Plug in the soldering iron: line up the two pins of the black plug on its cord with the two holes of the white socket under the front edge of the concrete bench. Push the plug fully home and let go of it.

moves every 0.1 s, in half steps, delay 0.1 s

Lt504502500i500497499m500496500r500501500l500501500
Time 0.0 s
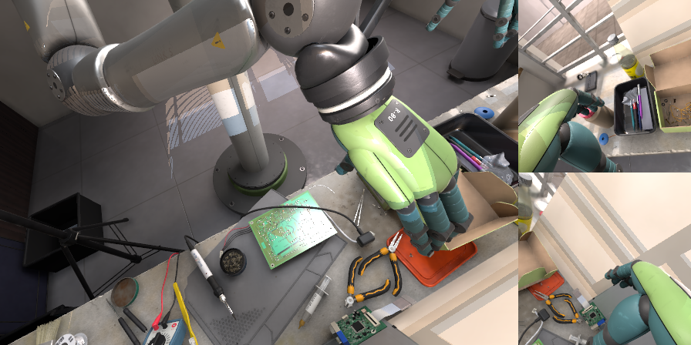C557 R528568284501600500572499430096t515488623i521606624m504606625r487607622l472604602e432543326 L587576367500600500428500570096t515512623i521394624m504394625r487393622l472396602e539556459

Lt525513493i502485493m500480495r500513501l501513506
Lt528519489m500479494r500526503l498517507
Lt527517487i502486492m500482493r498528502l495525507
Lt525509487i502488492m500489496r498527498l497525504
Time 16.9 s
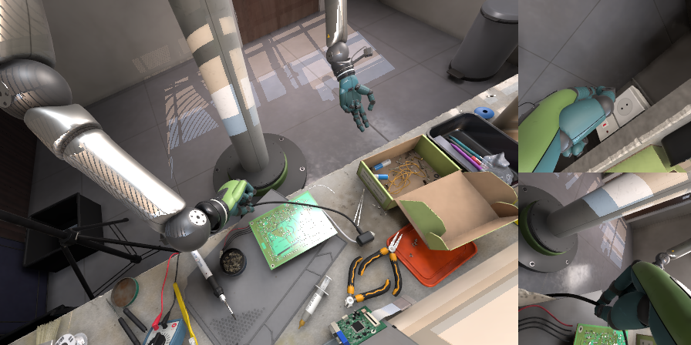C557 R471635312545589503492500600000t515542624i517551626m507545563r490542556l478542551e402546331 L565650395531495405498400505031t549415579i524371612m504367618r491469578l482467572e541553479

hold
hold
hold
hold
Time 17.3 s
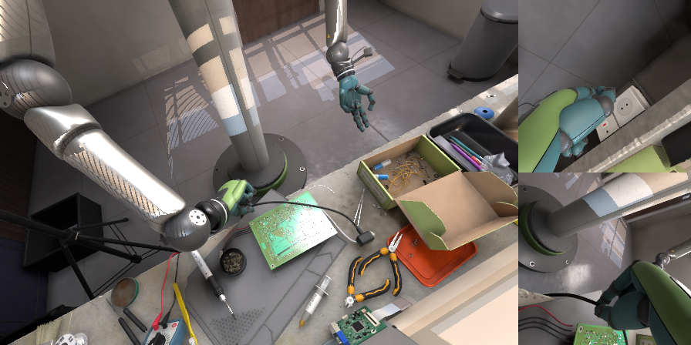C557 R471635312545589503492500600000t515542624i517551626m507545563r490543556l478542551e402546331 L565650395531495405498400505031t549415579i524371612m504367618r491469578l482467572e541553479

hold
hold
hold
hold
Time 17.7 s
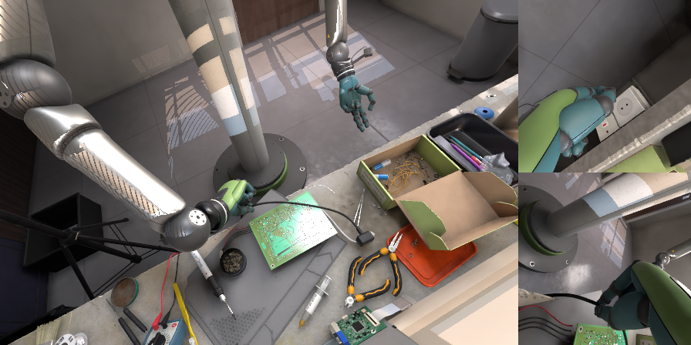C557 R471635312545589503492500600000t515542624i517551626m507545563r490543556l478542551e402546331 L565650395531495405498400505031t549415579i524371612m504367618r491469578l482467572e541553479

hold
hold
hold
hold
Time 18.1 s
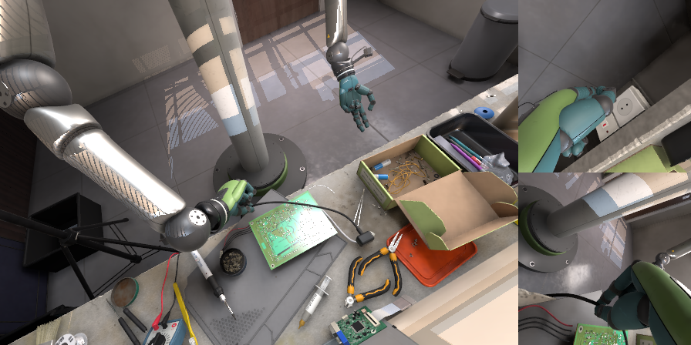C557 R471635312545589503492500600000t515542624i517551626m507545563r490543556l478542551e402546331 L565650395531495405498400505031t549415579i524371612m504367618r491469578l482467572e541553479

hold
hold
hold
hold
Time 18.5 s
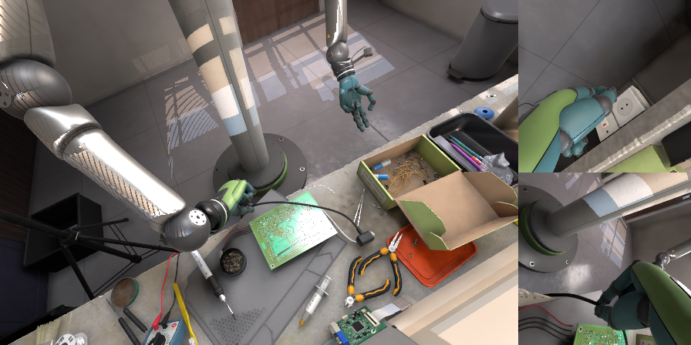C557 R471635312545589503492500600000t515542624i517551626m507545563r490543556l478542551e402546331 L565650395531495405498400505031t549415579i524371612m504367618r491469578l482467572e541553479

hold
Lt500500501
hold
R501494498
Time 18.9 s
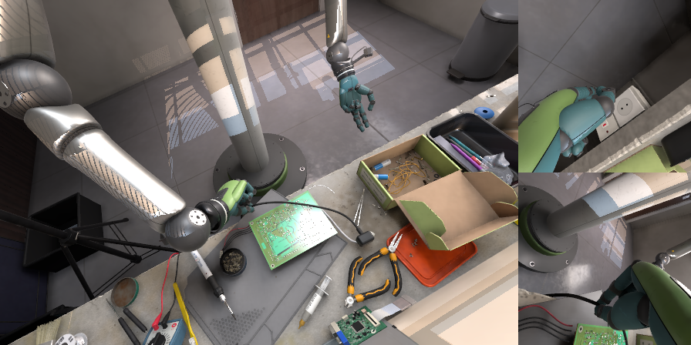C557 R471635312545589503492500600000t515542624i517551626m507545563r490543556l478542551e402546331 L565650395531495405498400505031t549415580i524371612m504367618r491469578l482467572e541553479

R504484498498498503500
R506472499493498505500 Lt500500499
R510462500489498507500
R511448499487498510500
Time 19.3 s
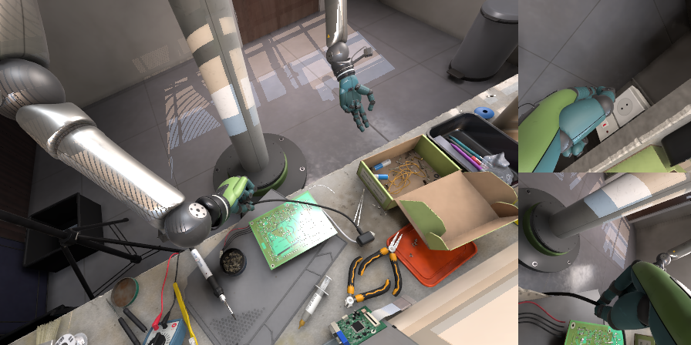C557 R472630312543590501491503600000t515542624i517551626m507545563r490543556l478542551e400545330 L565650395531495405498400505030t548414580i524371612m504367618r491469578l482467572e541553479

R518436496486496512500
R522428495482496514500
R527420491479496517500
R536416487479496517500
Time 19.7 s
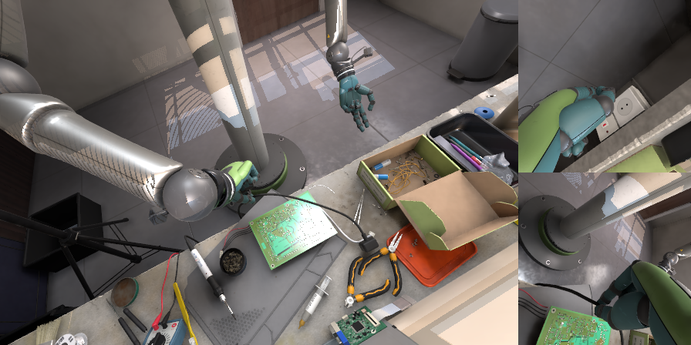C557 R476616310534593490488515598000t515542624i517551626m507545563r490543556l478542551e396540326 L565650395531495405498400505030t548414579i524371612m504367618r491469578l482467572e541553479

R542418482478494515500
R548424482478494515500
R552428480479496517500
R558432475478496518500
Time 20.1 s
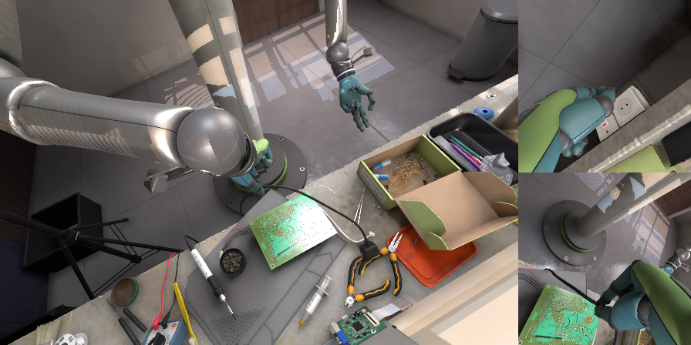C557 R485599306524594475482529594000t516542624i517551626m507545563r490543556l478542551e402535319 L565650395531495405498400505031t549415579i524371612m504367618r491469578l482467572e541553479

R562438473478496518500
R568442472478496515500
R571448472478496515500
R573456469479496517500
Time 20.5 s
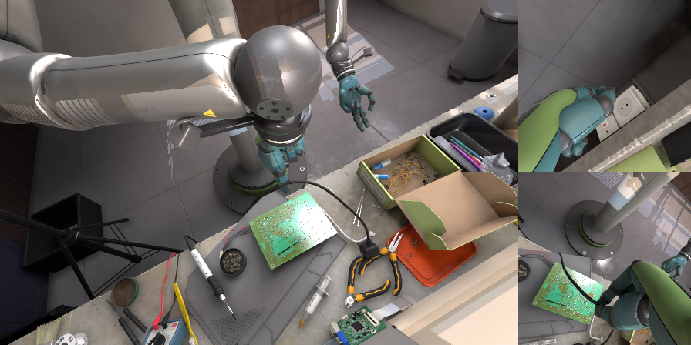C557 R497587300514591462476540588000t516542624i517551626m507545563r490543556l478542551e419532314 L565650395531495405498400505031t549415579i524371612m504367618r491469578l482467572e541553479

R577462467479496517500
R580468467479496514500
R581474465479494514500
R579480465480496515500
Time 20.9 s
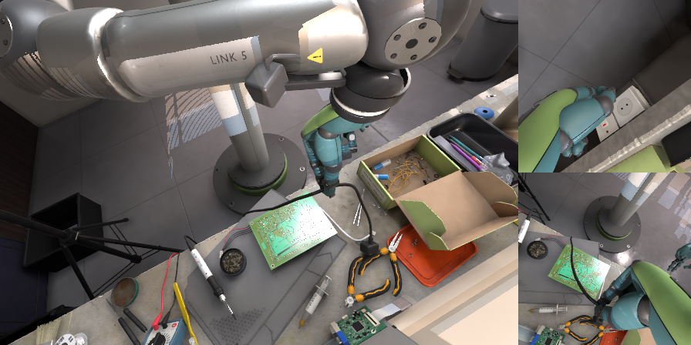C557 R515577292504585447467551579000t516542624i517551626m507545563r490543556l478542551e441526313 L565650395531495405498400505031t549415579i524371612m504367618r491469578l482467572e541553479

R573480469482496514500
R558478475484496510500
R543474481488498506500
R528474487492498504500
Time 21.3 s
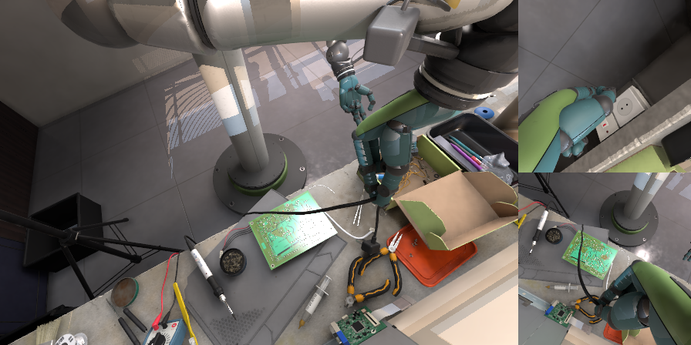C557 R529573285497578437460557572000t516542624i517551626m507545563r490543556l478542551e462517317 L565650395531495405498400505031t549415579i524371612m504367618r491469578l482467572e541553479

R512478494
R501478498498498499500
R499472502497496498500
R499466502494494498500e485488483
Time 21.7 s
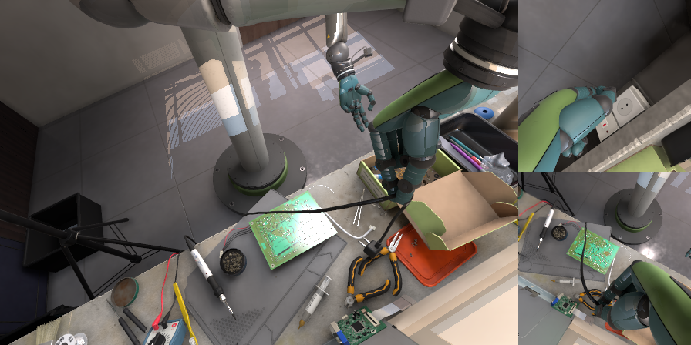C557 R531567284498576435458559569000t516542624i517551626m507545563r490543556l478542551e467513318 L565650395531495405498400505031t549415579i524371612m504367618r491469578l482467572e541553479

R499462502491492498500e483478476
R499460502490492497500e481476475
R497460500491492498500 Lt500501501
R499464502492492497500
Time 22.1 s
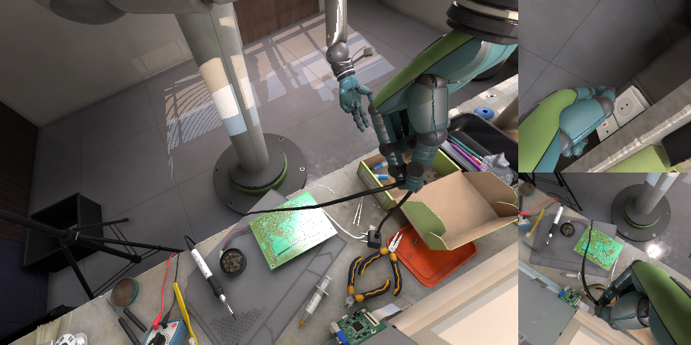C557 R531559284503571430456564563000t516542624i517551626m507545563r490543556l478542551e463509314 L565650395530495405498400505030t548414579i524371612m504367618r491469578l482467572e541553479

R499470502494494498500
R499476502496496499500
R500484500496496499500 Lt500499500
R500490500 Lt500499499
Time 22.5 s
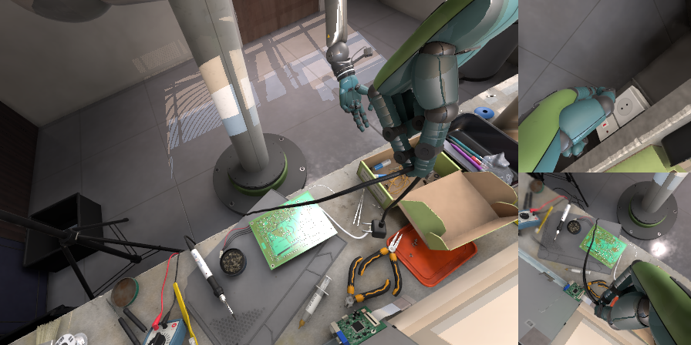C557 R531553284508568427454567558000t516542624i517551626m507545563r490543556l478542551e461507312 L565650395531495405498400505031t548415580i524371612m504367618r491469578l482467572e541553479

R500496500
Lt501500499
hold
hold
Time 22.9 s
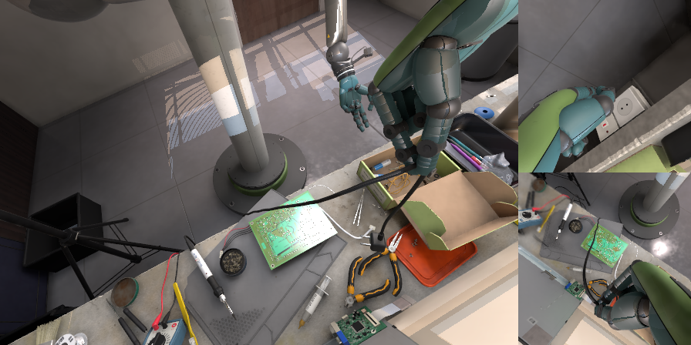C557 R531552284508567427454568557000t516542624i517551626m507545563r490543556l478542551e460507311 L565650395531495405498400505030t549414579i524371612m504367618r491469578l482467572e541553479

hold
Lt518507505
Lt519514513
hold
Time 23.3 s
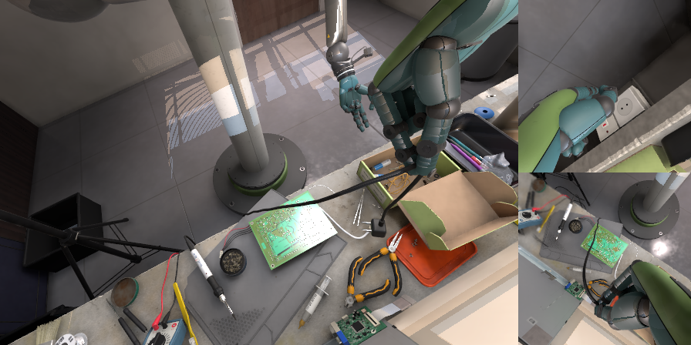C557 R531552284508568427454568557000t516542624i517551626m507545563r490543556l478542551e460507311 L565650395531495405498400505033t558417582i524371612m504367618r491469578l482467572e541553479

Lt505509508
Lt499504505
hold
Lt500500501
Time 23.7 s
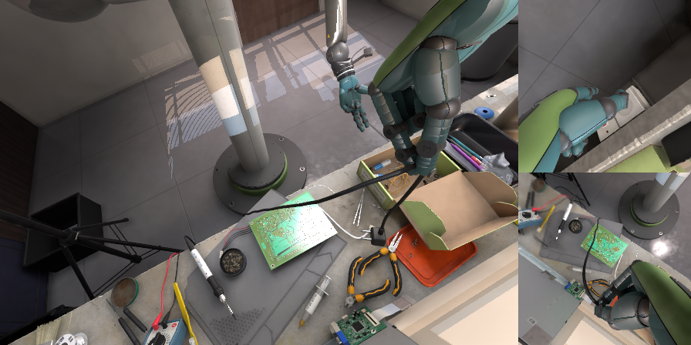C557 R531552284508568427454568557000t516542624i517551626m507545563r490543556l478542551e460507311 L565650395531495405498400505045t567429593i524371612m504367618r491469578l482467572e541553479

Lt501500499
hold
hold
hold
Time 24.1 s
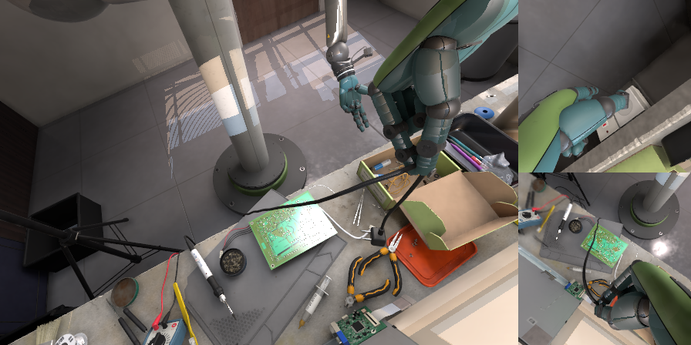C557 R531552284508568427454568557000t516542624i517551626m507545563r490543556l478542551e460507311 L565650395531495405498400505045t567429593i524371612m504367618r491469578l482467572e541553479

hold
Lt501499499
hold
Lt501499499
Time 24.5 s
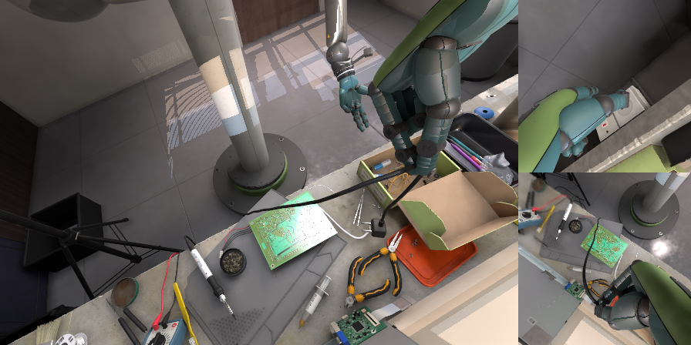C557 R531552284508568427454568557000t516542624i517551626m507545563r490543556l478542551e460507311 L565650395531495405498400505045t568429592i524371612m504367618r491469578l482467572e541553479

Lt502499498
hold
hold
Lt501500499
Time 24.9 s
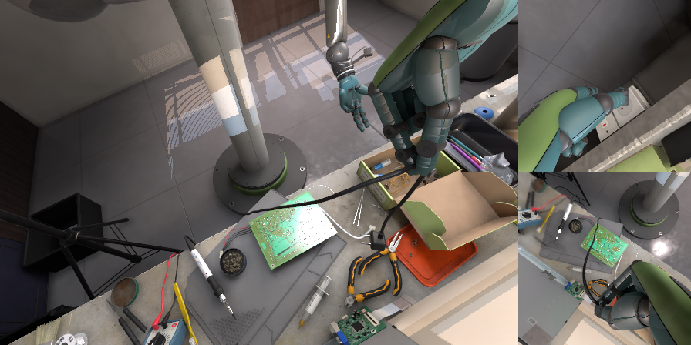C557 R531552284508568427454568557000t516542624i517551626m507545563r490543556l478542551e460507311 L565650395531495405498400505044t570428591i524371612m504367618r491469578l482467572e541553479

hold
hold
hold
hold
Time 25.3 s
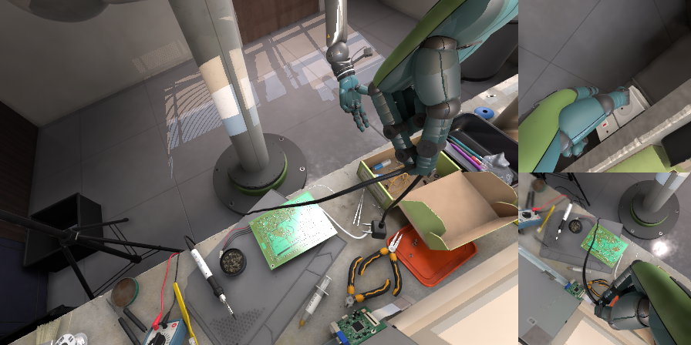C557 R531552284508568427454568557000t516542624i517551626m507545563r490543556l478542551e460507311 L565650395531495405498400505044t571428590i524371612m504367618r491469578l482467572e541553479

Lt499500501
hold
hold
hold
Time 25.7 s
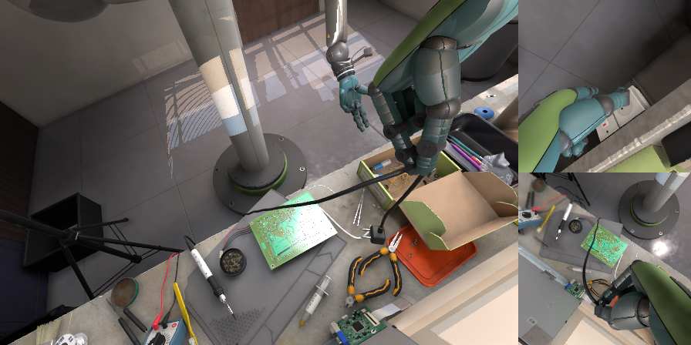C557 R531552284508568427454568557000t516542624i517551626m507545563r490543556l478542551e460507311 L565650395531495405498400505044t570428591i524371612m504367618r491469578l482467572e541553479

hold
hold
hold
hold
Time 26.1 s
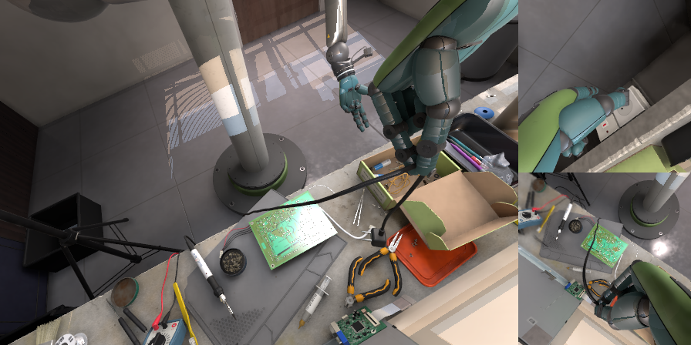C557 R531552284508568427454568557000t516542624i517551626m507545563r490543556l478542551e460507311 L565650395531495405498400505044t570428591i524371612m504367618r491469578l482467572e541553479

hold
hold
hold
hold
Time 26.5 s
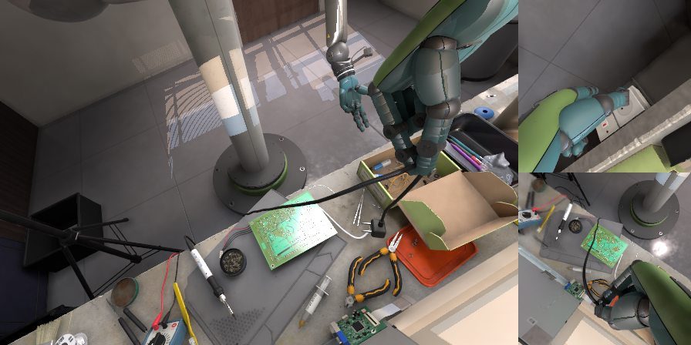C557 R531552284508568427454568557000t516542624i517551626m507545563r490543556l478542551e460507311 L565650395531495405498400505044t570428591i524371612m504367618r491469578l482467572e541553479

hold
hold
hold
hold
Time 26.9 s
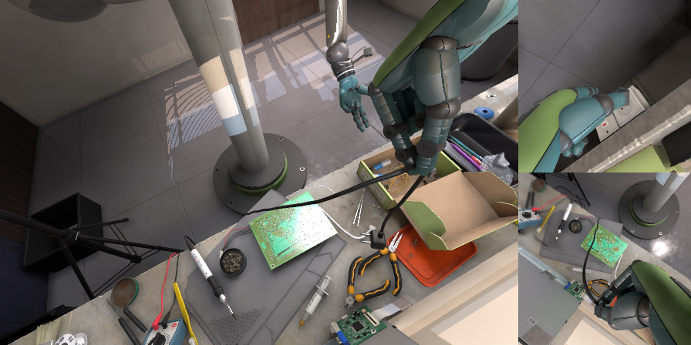C557 R531552284508568427454568557000t516542624i517551626m507545563r490543556l478542551e460507311 L565650395531495405498400505044t570428591i524371612m504367618r491469578l482467572e541553479

hold
hold
hold
hold
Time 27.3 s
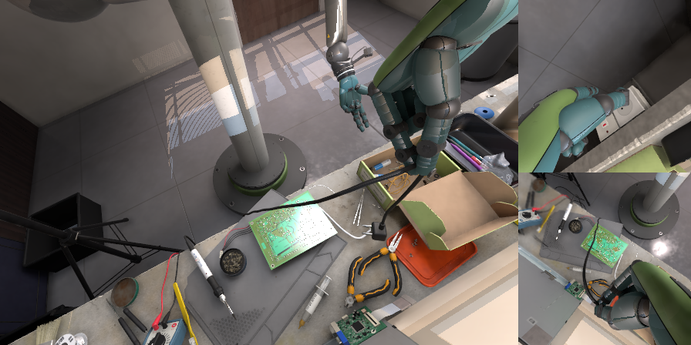C557 R531552284508568427454568557000t516542624i517551626m507545563r490543556l478542551e460507311 L565650395531495405498400505044t570428591i524371612m504367618r491469578l482467572e541553479

hold
hold
hold
hold
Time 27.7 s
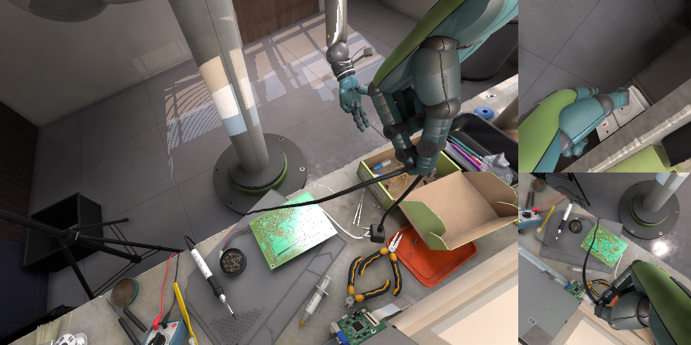C557 R531552284508568427454568557000t516542624i517551626m507545563r490543556l478542551e460507311 L565650395531495405498400505044t570428591i524371612m504367618r491469578l482467572e541553479

hold
hold
hold
hold
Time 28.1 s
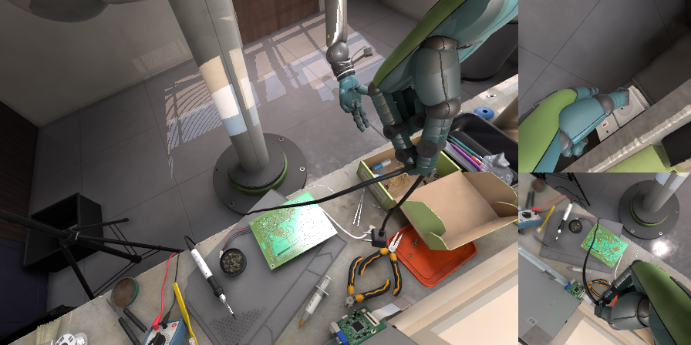C557 R531552284508568427454568557000t516542624i517551626m507545563r490543556l478542551e460507311 L565650395531495405498400505044t570428591i524371612m504367618r491469578l482467572e541553479

hold
hold
hold
hold
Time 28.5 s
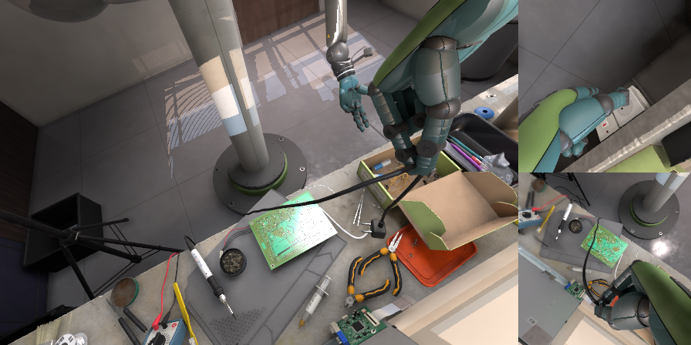C557 R531552284508568427454568557000t516542624i517551626m507545563r490543556l478542551e460507311 L565650395531495405498400505044t570428591i524371612m504367618r491469578l482467572e541553479

hold
hold
hold
hold
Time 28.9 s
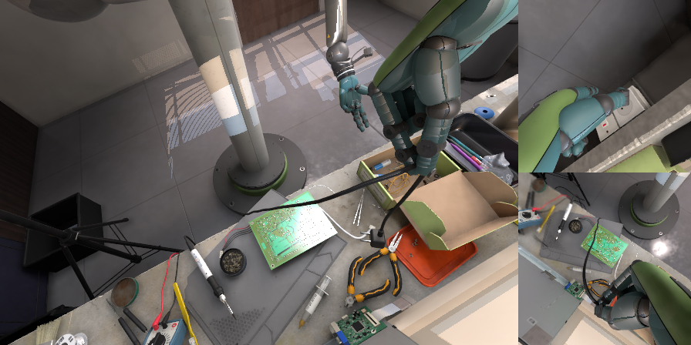C557 R531552284508568427454568557000t516542624i517551626m507545563r490543556l478542551e460507311 L565650395531495405498400505044t570428591i524371612m504367618r491469578l482467572e541553479

hold
hold
hold
hold
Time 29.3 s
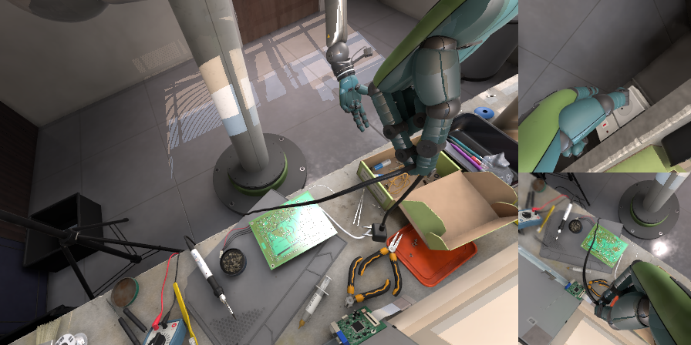C557 R531552284508568427454568557000t516542624i517551626m507545563r490543556l478542551e460507311 L565650395531495405498400505044t570428591i524371612m504367618r491469578l482467572e541553479

hold
hold
hold
hold
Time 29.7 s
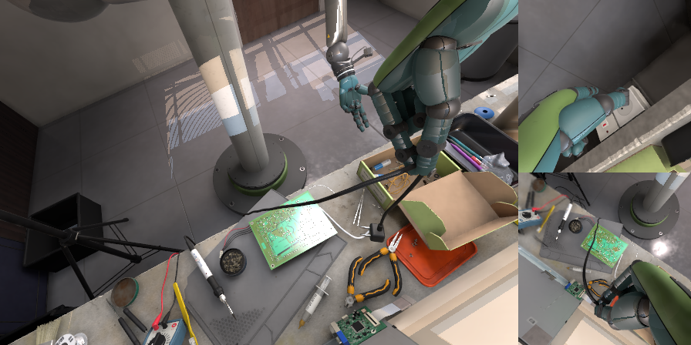C557 R531552284508568427454568557000t516542624i517551626m507545563r490543556l478542551e460507311 L565650395531495405498400505044t570428591i524371612m504367618r491469578l482467572e541553479

hold
hold
hold
hold
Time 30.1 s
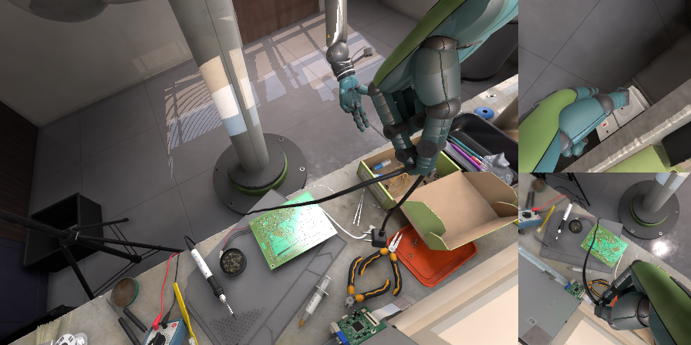C557 R531552284508568427454568557000t516542624i517551626m507545563r490543556l478542551e460507311 L565650395531495405498400505044t570428591i524371612m504367618r491469578l482467572e541553479

hold
hold
hold
hold
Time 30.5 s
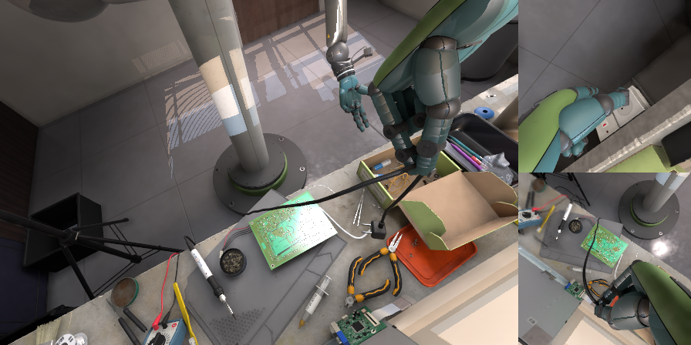C557 R531552284508568427454568557000t516542624i517551626m507545563r490543556l478542551e460507311 L565650395531495405498400505044t570428591i524371612m504367618r491469578l482467572e541553479

hold
hold
hold
hold
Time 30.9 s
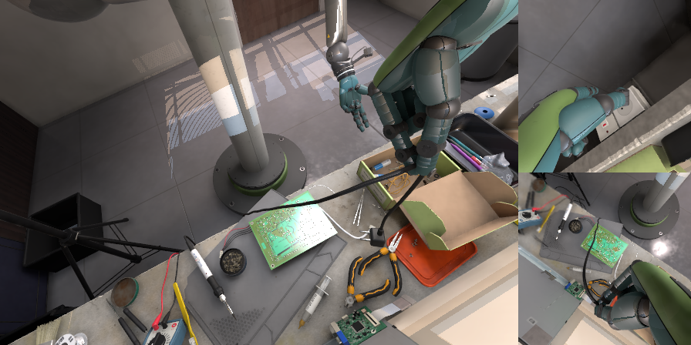C557 R531552284508568427454568557000t516542624i517551626m507545563r490543556l478542551e460507311 L565650395531495405498400505044t570428591i524371612m504367618r491469578l482467572e541553479

hold
hold
Lt499498499i500499499
Lt503500501i502495496m500497498r499499504l499500500
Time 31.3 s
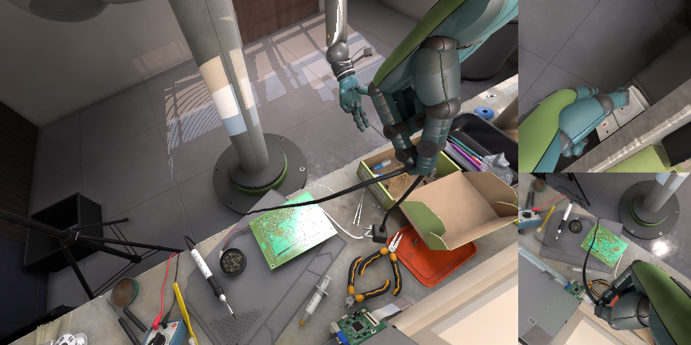C557 R531552284508568427454568557000t516542624i517551626m507545563r490543556l478542551e460507311 L565650395531495405498400505044t570428591i524371612m504367618r491469578l482467572e541553479

Lt504494498i506490491m501489493r497485528l498497509
Lt499489498i508486486m501482487r492437544l488477529
Lt497488497i507491490m502481484r488398520l475442530
Lt500493497i505494492m501488487r489405490l473416501
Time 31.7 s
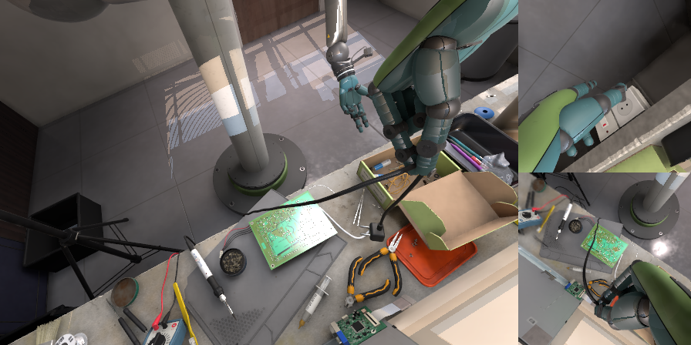C557 R531552284508568427454568557000t516542624i517551626m507545563r490543556l478542551e460507311 L565650395531495405498400505049t572420589i531360601m505352608r486433620l472458593e541553479

Lt498494498i503495493l483432482
Lt498497499m500497496
Lr499491490
Ll500497496
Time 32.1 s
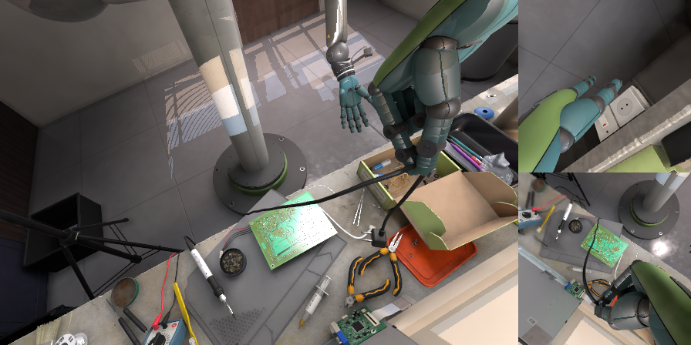C557 R531552284508568427454568557000t516542624i517551626m507545563r490543556l478542551e460507311 L565650395531495405498400505047t569413587i534357597m505345600r477357600l451378585e541553479

hold
hold
hold
hold
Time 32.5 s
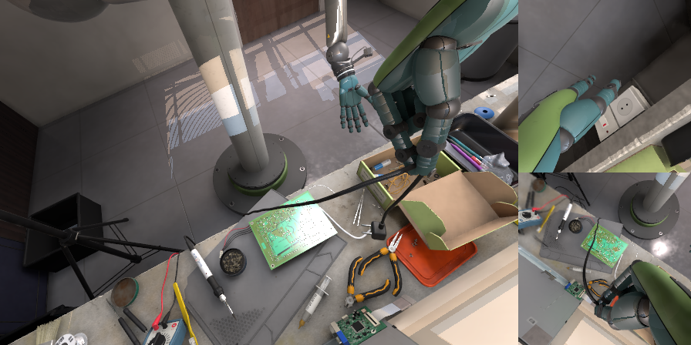C557 R531552284508568427454568557000t516542624i517551626m507545563r490543556l478542551e460507311 L565650395531495405498400505048t569413587i534356596m505343598r477352593l450377582e541553479

hold
Lt500499500
hold
hold
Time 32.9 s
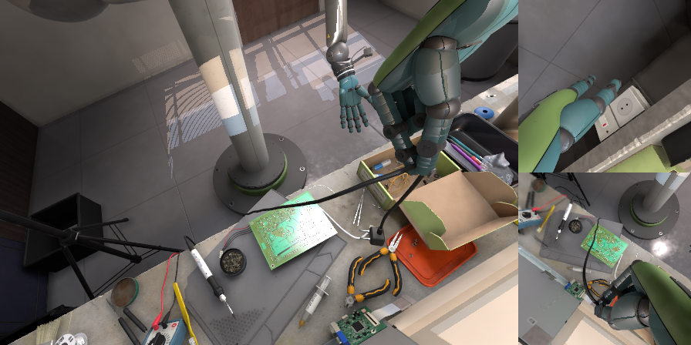C557 R531552284508568427454568557000t516542624i517551626m507545563r490543556l478542551e460507311 L565650395531495405498400505048t569413587i534356596m505343598r477352593l450377582e541553479

hold
hold
hold
hold
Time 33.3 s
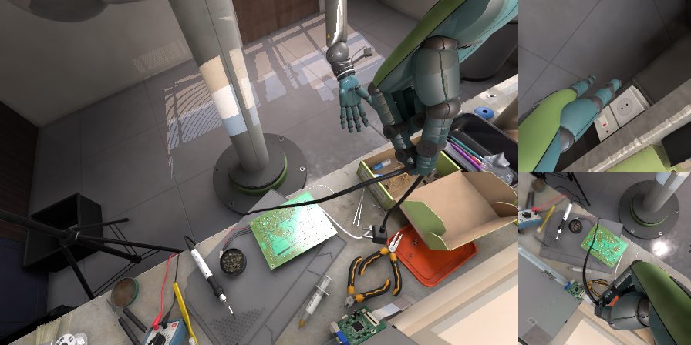C557 R531552284508568427454568557000t516542624i517551626m507545563r490543556l478542551e460507311 L565650395531495405498400505047t569412587i534356596m505343598r477352593l450377582e541553479

hold
hold
hold
hold
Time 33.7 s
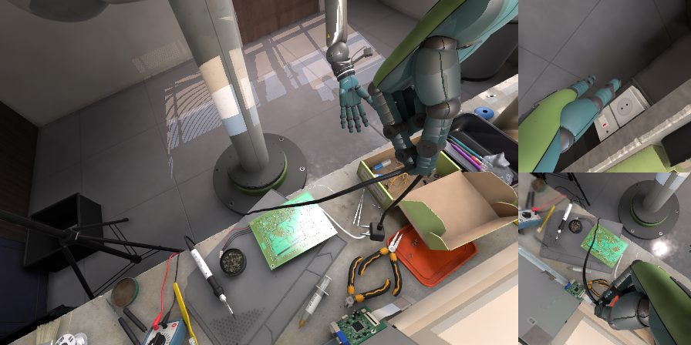C557 R531552284508568427454568557000t516542624i517551626m507545563r490543556l478542551e460507311 L565650395531495405498400505047t569412587i534356596m505343598r477352593l450377582e541553479

hold
hold
hold
hold
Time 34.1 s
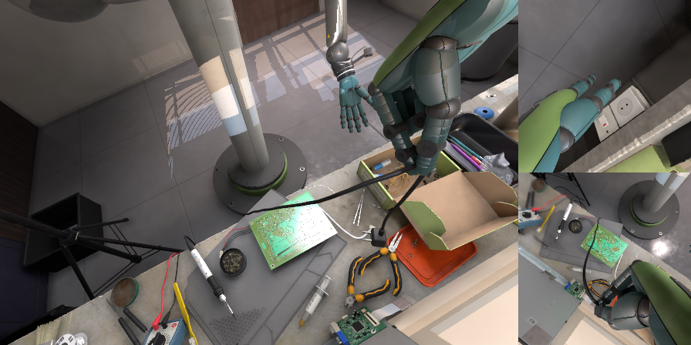C557 R531552284508568427454568557000t516542624i517551626m507545563r490543556l478542551e460507311 L565650395531495405498400505047t569412587i534356596m505343598r477352593l450377582e541553479

hold
hold
hold
hold
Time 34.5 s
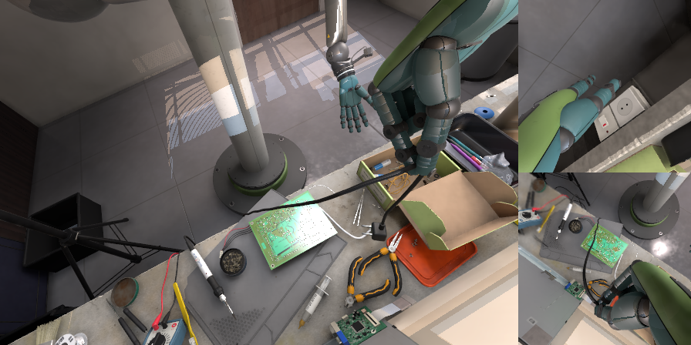C557 R531552284508568427454568557000t516542624i517551626m507545563r490543556l478542551e460507311 L565650395531495405498400505047t569412587i534356596m505343598r477352593l450377582e541553479

hold
hold
hold
hold
